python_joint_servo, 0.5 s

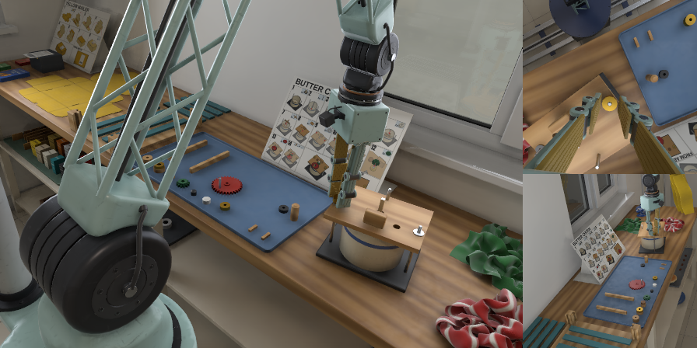R joints 3 26 126 0 28 -150, 616 -33 166, 0 0 -100, 55 83 0, 35. Torso joints 167. Base. Camera -148 -395 716, 67 53 -53, 65 -76 7
arm.servo_j([0.057, 0.457, 2.194, 0.003, 0.493, -2.616])
arm.gripper.move(0.035)
torso.move(0.167)
base.move(0.000, 0.000, 0.000)

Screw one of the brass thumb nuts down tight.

arm.servo_j([0.057, 0.458, 2.193, 0.002, 0.494, -2.635])
arm.gripper.move(0.022)
